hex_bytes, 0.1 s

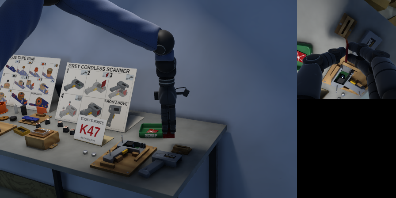R 47 595 1274, 0 100 -4, 0 -4 -100, 0, tips 0 -12 176, 15 11 178, -15 11 178. Camera 1520, -2 34 94, 100 5 0

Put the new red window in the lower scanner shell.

7537E97FD7F9815655FFF800800800800800800800800800
